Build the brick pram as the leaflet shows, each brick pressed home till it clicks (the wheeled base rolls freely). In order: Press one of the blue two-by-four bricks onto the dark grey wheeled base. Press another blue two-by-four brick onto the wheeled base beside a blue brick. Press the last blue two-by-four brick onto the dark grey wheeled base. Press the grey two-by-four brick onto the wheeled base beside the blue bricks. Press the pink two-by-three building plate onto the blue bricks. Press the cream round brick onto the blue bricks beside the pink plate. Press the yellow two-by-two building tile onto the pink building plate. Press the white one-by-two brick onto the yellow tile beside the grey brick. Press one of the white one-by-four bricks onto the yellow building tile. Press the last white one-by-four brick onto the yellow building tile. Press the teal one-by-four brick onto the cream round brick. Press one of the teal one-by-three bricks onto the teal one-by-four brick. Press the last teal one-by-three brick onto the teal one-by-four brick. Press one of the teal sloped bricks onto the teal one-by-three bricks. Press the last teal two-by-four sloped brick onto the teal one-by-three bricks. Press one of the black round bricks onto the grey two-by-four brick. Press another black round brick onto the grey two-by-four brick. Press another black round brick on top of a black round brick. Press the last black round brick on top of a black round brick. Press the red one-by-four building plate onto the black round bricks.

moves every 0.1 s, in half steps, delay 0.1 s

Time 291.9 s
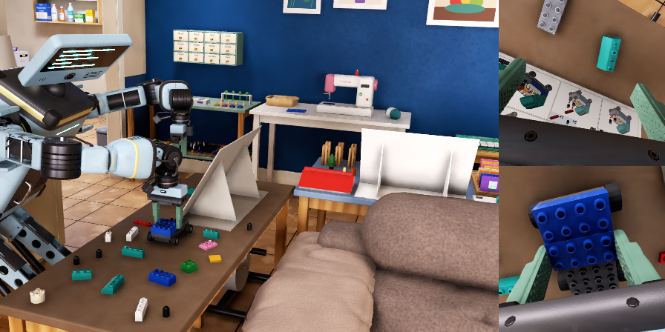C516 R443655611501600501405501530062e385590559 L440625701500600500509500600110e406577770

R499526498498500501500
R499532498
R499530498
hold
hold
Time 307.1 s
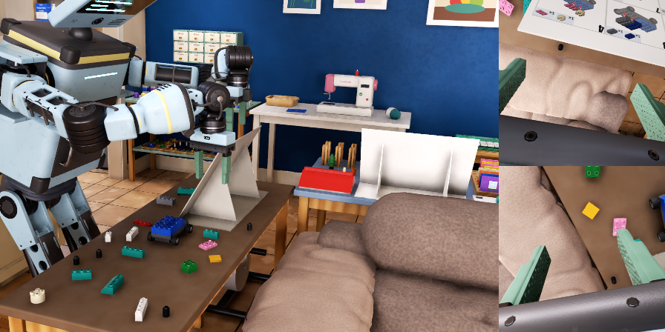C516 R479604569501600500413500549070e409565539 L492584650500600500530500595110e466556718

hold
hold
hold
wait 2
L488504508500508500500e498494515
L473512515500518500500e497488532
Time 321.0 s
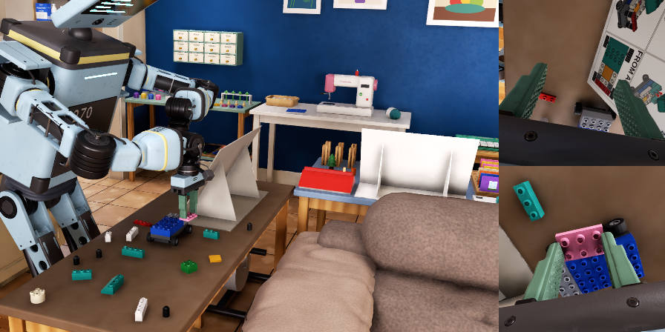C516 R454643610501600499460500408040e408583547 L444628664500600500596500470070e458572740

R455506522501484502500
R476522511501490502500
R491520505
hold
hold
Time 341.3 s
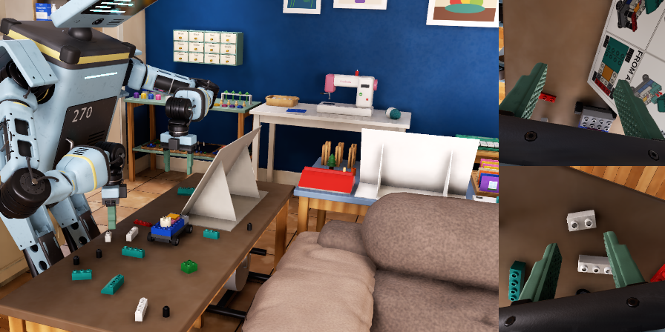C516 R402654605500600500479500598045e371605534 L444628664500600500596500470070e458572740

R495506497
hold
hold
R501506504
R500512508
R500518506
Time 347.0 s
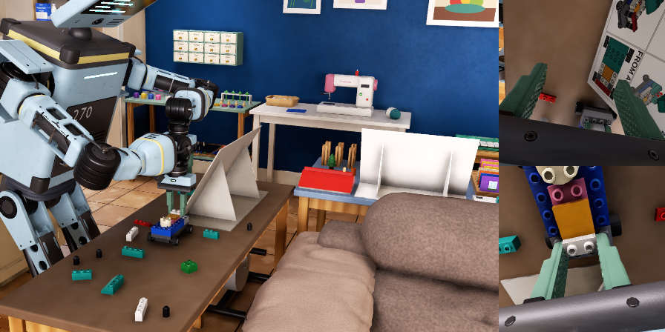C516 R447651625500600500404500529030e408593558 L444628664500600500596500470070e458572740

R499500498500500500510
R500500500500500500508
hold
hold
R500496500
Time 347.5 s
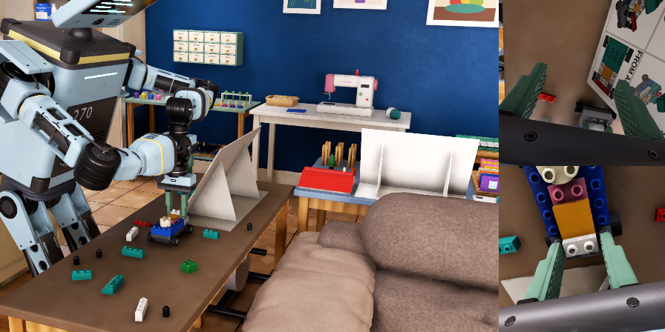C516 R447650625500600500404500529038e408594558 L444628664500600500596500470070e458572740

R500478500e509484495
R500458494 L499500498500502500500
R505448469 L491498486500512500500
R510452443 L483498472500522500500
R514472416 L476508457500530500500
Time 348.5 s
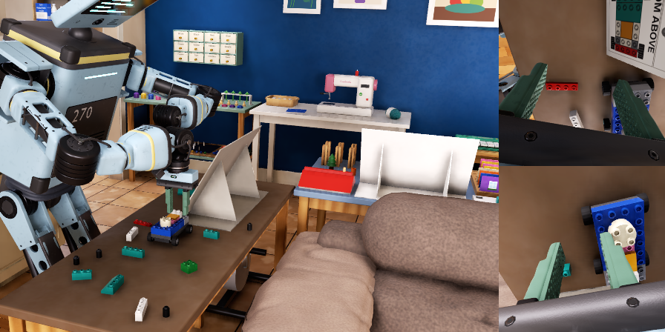C516 R453640594500600500404500529038e398583536 L435634649500600501576500435078e461578719

R518504400 L470526449498538501500
R515502407 L470526449498538501500e498506438
R513502425 L470526449500538500500
R510502443 L471526448499538498500
R503502470 L470528449498538501500
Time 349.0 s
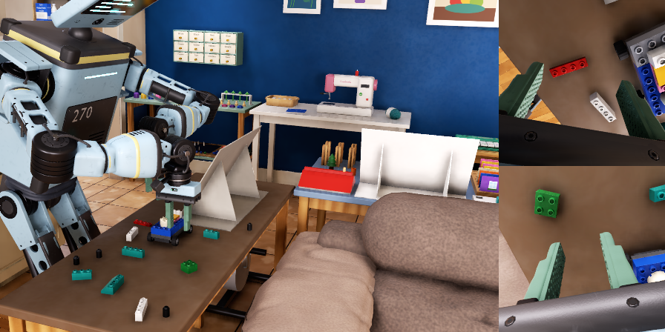C516 R457640571500600500404500529038e392580529 L428640636500600501551501414077e461580705

L470526451498538501500
L470526451500538500500
L470526449500536500500
L470528449498536501500
L472528450498536501500
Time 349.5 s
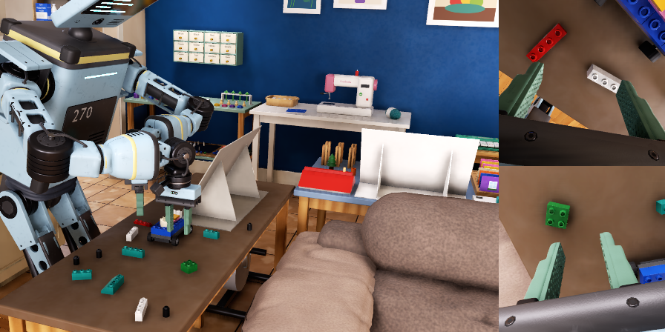C516 R457641567500600500404500529038e391580528 L419649620500600501513501401077e455583685

L477530459499534498500
L482530470499526498500
L491520484500514500500
hold
R502500499 L500500500498500501500
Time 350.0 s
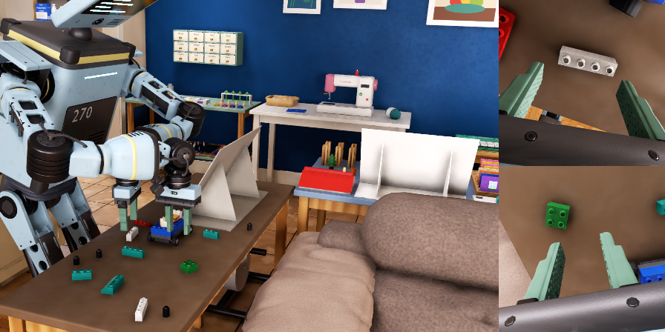C516 R457641567500600500404500529038e391580528 L414655612500600501490501400077e451585677

hold
R500500500 L502500501500500500500
L506506498
L511512495500502500500
L507518496
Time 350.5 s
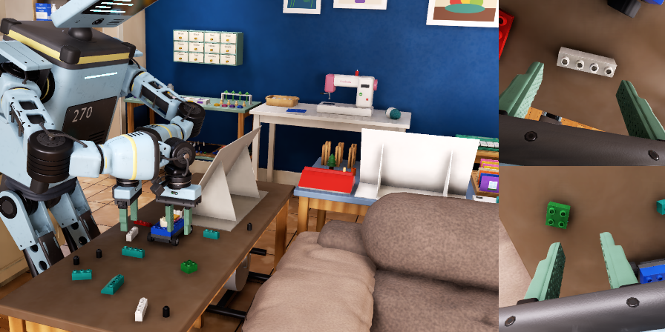C516 R457641567500600500404500529038e391580528 L415656611500600500490500401077e450586678

L502520499
L500522500
L500522500
L500516500
L500508500
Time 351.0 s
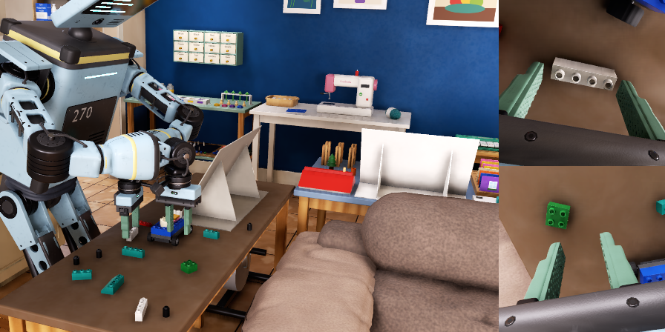C516 R457641567500600500404500529038e391580528 L416662611500600500489500401077e449588678

L499504498
hold
L500500500
L500500500500500500460
L500500500500500500460
L500500500500500500460
hold
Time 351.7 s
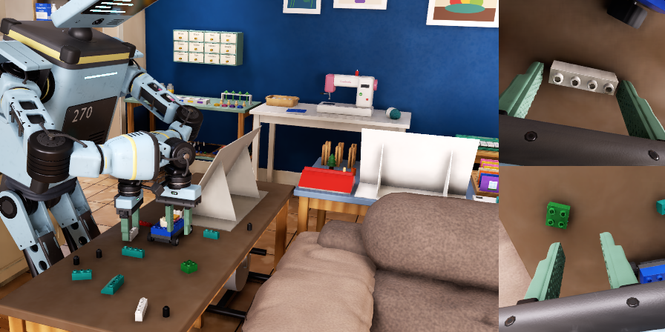C516 R457641567500600500404500529038e391580528 L416663611500600500489500401077e449588678

L500500500500500500460
L500500500500500500460
L500496500500500500490
L505478503500502500490
L514458504500506500490
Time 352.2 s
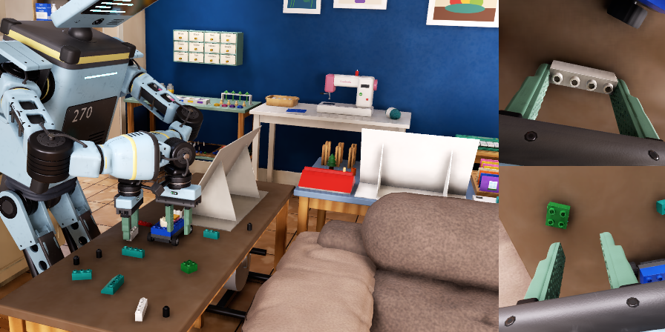C516 R457641567500600500404500529038e391580528 L416663611500600500489500401062e449588678

L537444512500510500500
L560438519500516500500
L572436522500518500500
L567442521500518500500e534448536
L551470516502514499500
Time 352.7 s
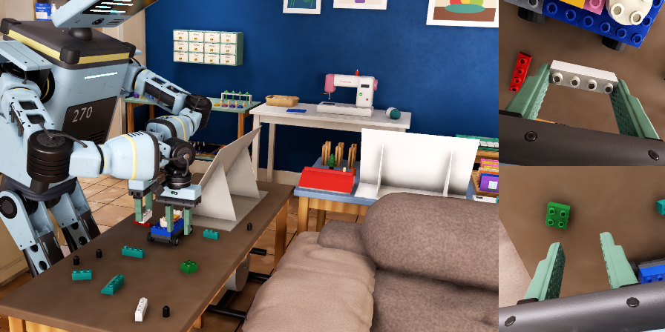C516 R458641567500600500404500529038e391580528 L427647615500600500478500403062e457578684

L530498510502508499500
L514508504500504500500
hold
hold
hold
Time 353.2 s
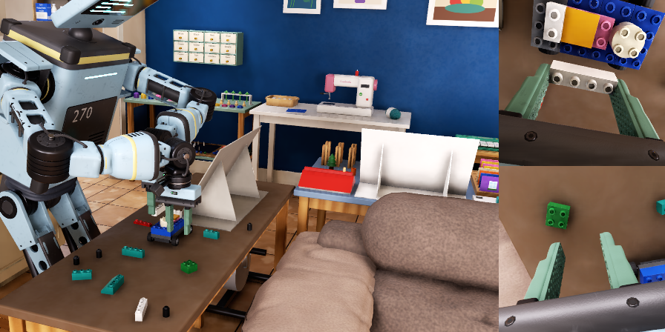C516 R457641567500600500404500529038e391580528 L435644617500600500470500405062e460574688

L512508492
L523516487
L518518490
L509518495
L502514499
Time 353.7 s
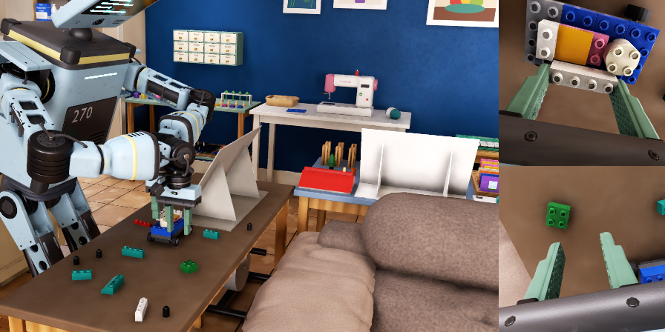C516 R457641567500600500404500529038e391580528 L439648615500600500470500404062e459576687

L500512500
L500512500
L500518500
L501522502
L501526504
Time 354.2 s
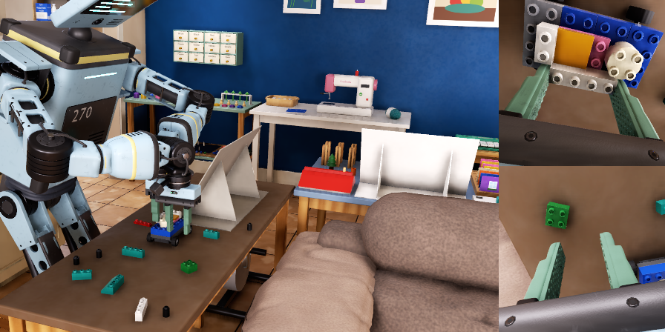C516 R457640567500600500404500529038e391580528 L438649614501600500470500404062e458576687

hold
hold
L502514506
L502502506
L501496504
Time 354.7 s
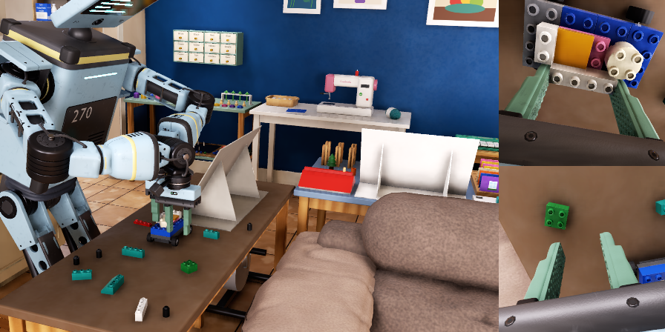C516 R457641567500600500404500529038e391580528 L439649615501600500470500404062e459576687

L502494501
L500494500
L500496500
hold
hold
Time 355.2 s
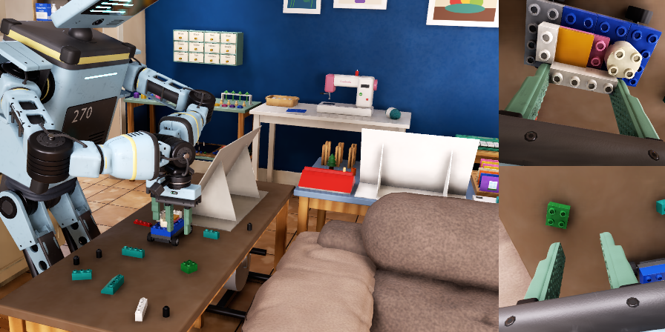C516 R457640567500600500404500529038e391580528 L439648615500600500470500404062e459576688

L499502498
L499504498
L499508498
L500510500
L500512500
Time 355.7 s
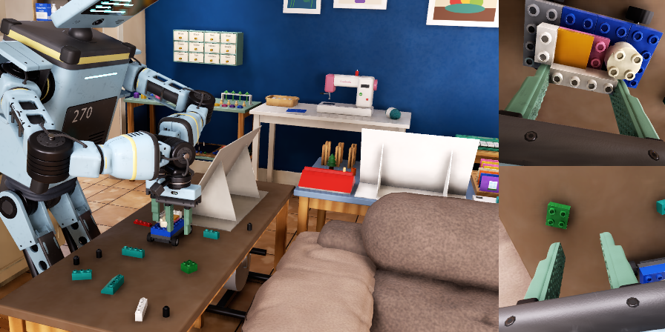C516 R457641567500600500404500529038e391580528 L439649615500600500470500404062e459576687

L501518502
L501522502
L501526504
hold
hold
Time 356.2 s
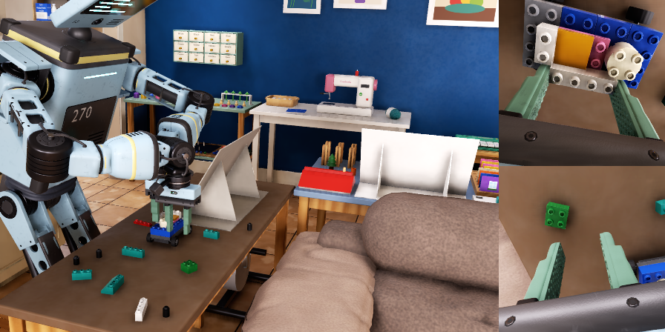C516 R457641567500600500404500529038e391580528 L439649614501600500470500404062e458576687

L502514506
L502502506
L501496504
L500492500
hold
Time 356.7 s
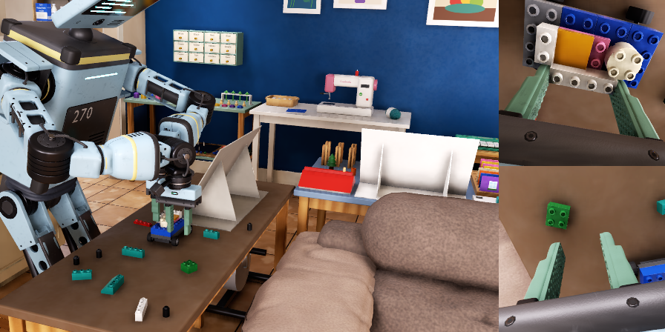C516 R458641567500600500404500529038e391580528 L439648615500600500470500404062e459576687

hold
hold
L500502500
L500506500
L500508500
L500508500
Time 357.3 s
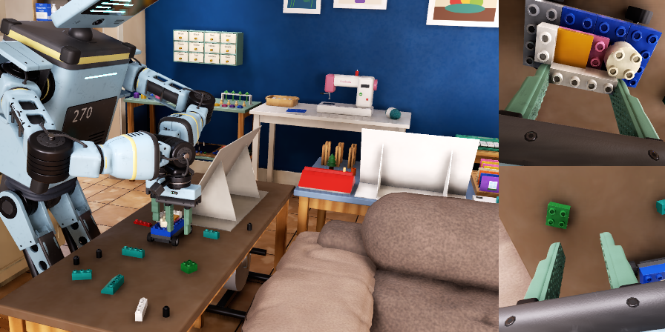C516 R457640567500600500404500529038e391580528 L439649615500600500470500404062e459576687

L500512500
L500516500
L501520502
L501520502
hold
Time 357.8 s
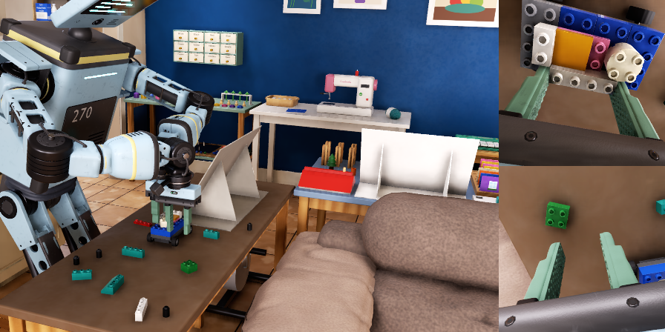C516 R457640567500600500404500529038e391580528 L439650614500600500470500405062e458577687

hold
hold
L501510504
L501502504500500500510
L501500502500500500508
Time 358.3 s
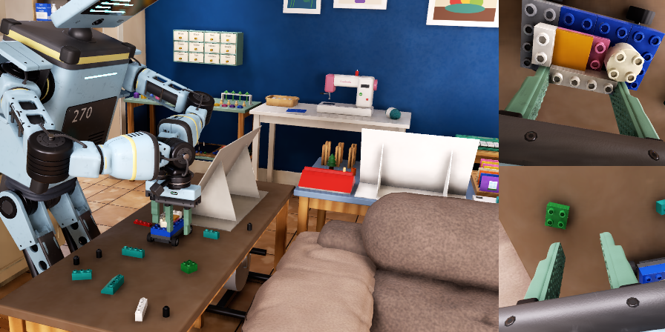C516 R457641567500600500404500529038e391580528 L439650615500600500470500405062e458577687

hold
hold
R499500498 L500496500
R498496486500510500500e496490493 L500480500e504482501
R493492471500520500500 L501462504
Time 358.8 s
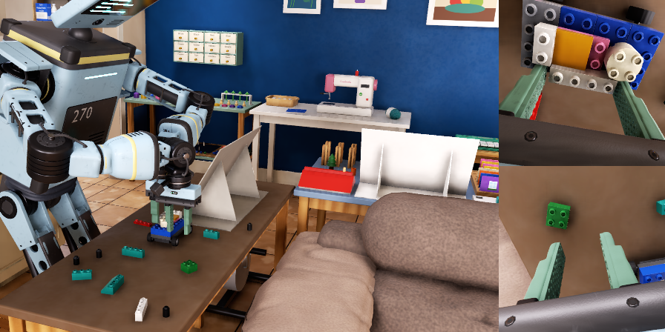C516 R457640566500600500405500532038e390579527 L439648615500600500470500405070e459576687

R490498455500528500500 L504446520
R488510447501532502500 L504442539
R489514443500534500500 L509454564
R488516441500536500539 L511472584
R488516441500536500500 L510480593
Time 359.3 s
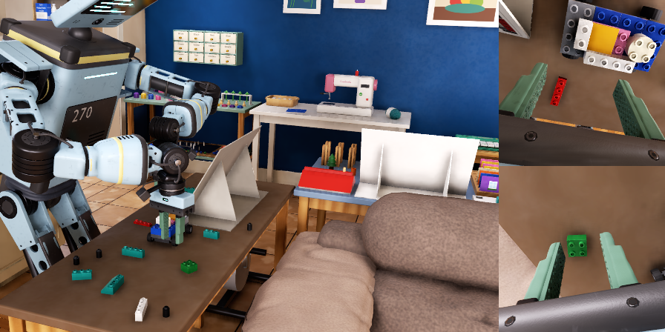C516 R454642551500600500419500559044e383579522 L441635628501600500470500405070e464568701

R488514441500534500500 L510482593
R486516441500534500500 L511482591e505476591
R488514441500534500500 L511482591
R488514441500534500500 L510482587
R487516443500536500500 L511484582
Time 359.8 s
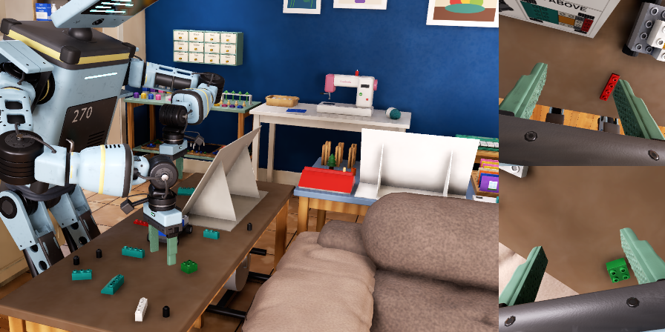C516 R451646537500600500440500580077e377579520 L443631651501600499470500405070e465564721

R487516443499536498500 L508488567
R488514441499534498500e485494492 L506492546
R488514439500534500500e489492493 L503496524
R488514441500534500500
R489518443500534500500
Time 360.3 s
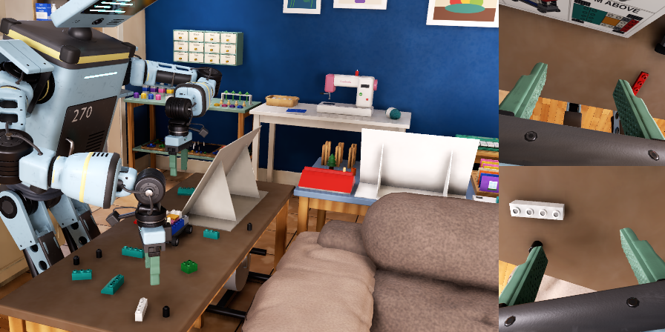C516 R448650521500600500470500595077e373578517 L445628664501600500470500405070e461560738

R489516443500534500500
R490520453500530500500
R493524469500524500500 L500500500
R497518484
R501506496498504501500
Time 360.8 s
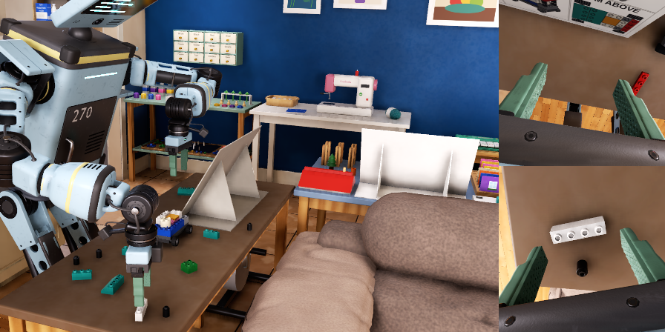C516 R446656508500600501497499600077e372580518 L445628664501600500470500405070e461560738

R500500500
hold
hold
hold
R502518499
R504534499
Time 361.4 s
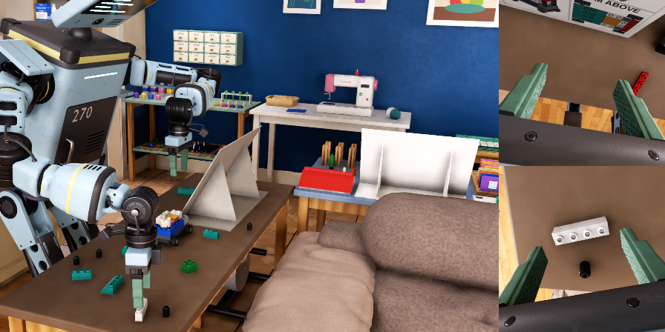C516 R446656508500600500498500600077e372580518 L445628664501600500470500405070e461560738

R502538499
R499530498
R500520500
R500508500
R500504500
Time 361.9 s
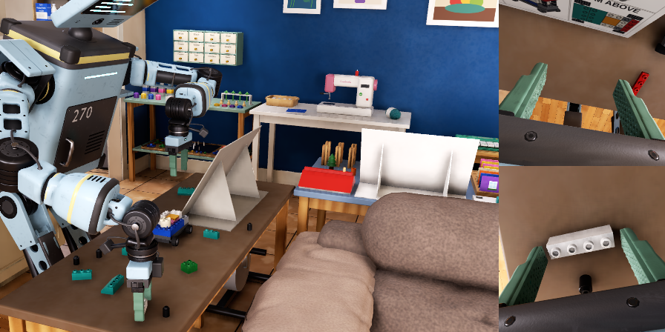C516 R446664508500600500497500600077e374583520 L445628664501600500470500405070e461560738

R500502500500500500460
R500500500500500500460
R500498500500500500460
R500500500500500500460
R500498500500500500490
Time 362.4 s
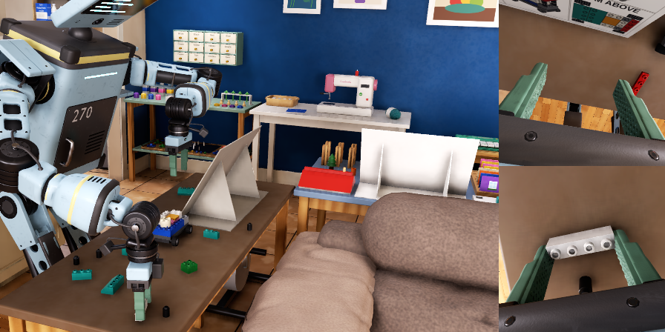C516 R446664508500600500497500600062e374583520 L445628664501600500470500405070e461560738

R500482506500500500490
R501466518500502500490
R504466547500506500500
R507478577502508499500
R510482593500508500500e504498501
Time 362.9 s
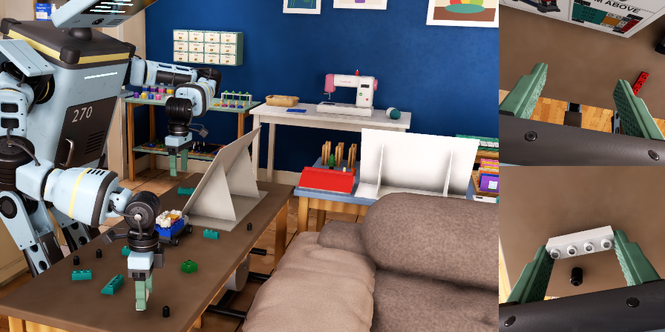C516 R447658516500600500500500600062e372582519 L445628664501600500470500405070e461560738

R510482600500508500500
R510480601502508499500
R508484600502508501500
R510482600501510502500
R510482600500510500500
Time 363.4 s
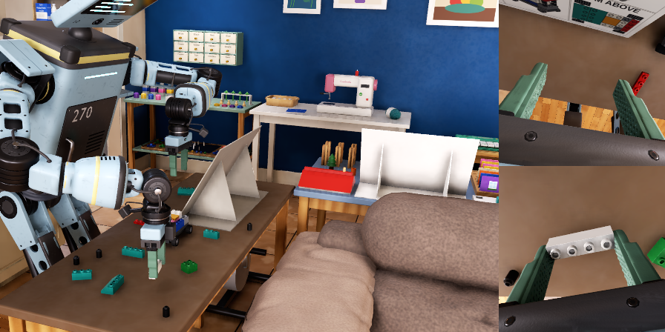C516 R449653540500600500507500600062e375583521 L445628664501600500470500405070e461560738

R510482600500508500500
R508482600500508500500e539510526
R508480600500510500500e542508529
R509480598502510499500
R510482600502508501500
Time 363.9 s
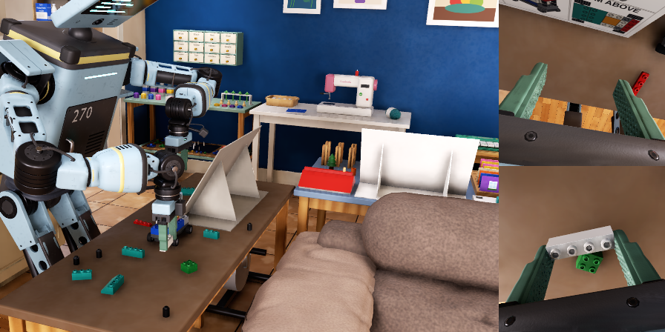C516 R451648568500600499517501599062e385587528 L445628664501600500470500405070e461560738

R510482600501508502500
R510482600500510500500
R509482598500510500500
R508482596500508500500
R508486587500508500500e542502554
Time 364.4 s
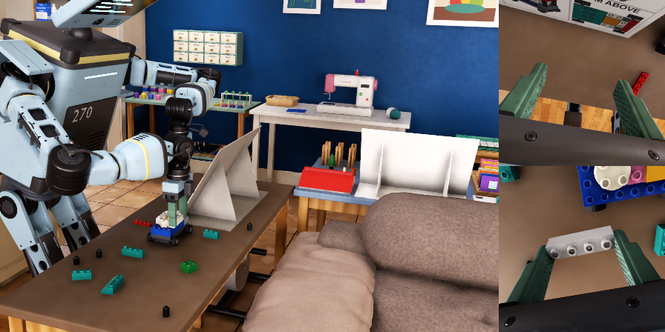C516 R453643595500600500525500597062e397591541 L445628664501600500470500405070e461560738

R506504561
R504520532502502499500
R500520513502502499500
hold
R500500500
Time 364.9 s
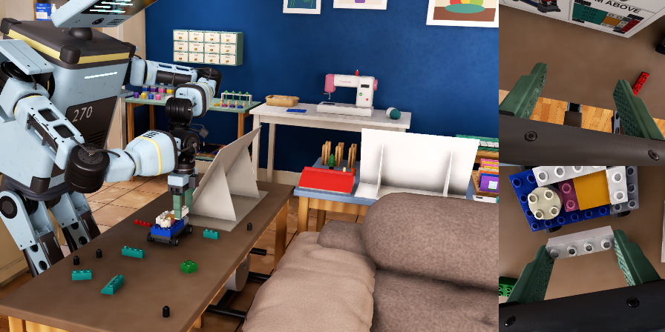C516 R455644609500600500530500595062e403593551 L445628664500600500470500405070e461560738

hold
R498502501
R488512508
R479524513500498500500
R483526512
R491522505
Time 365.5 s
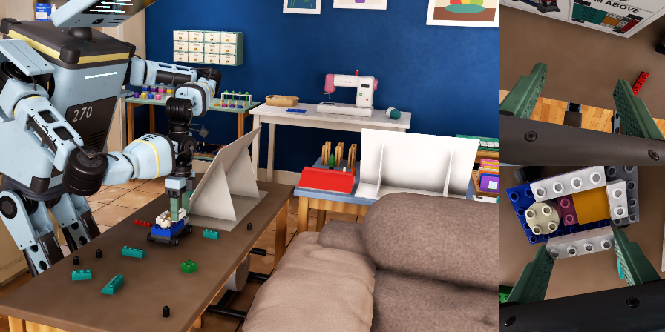C516 R451648611500600500529500596062e402596551 L445628664501600500470500405070e461560738

R497516503
R500512500
R500510500
R499516498
R499520498
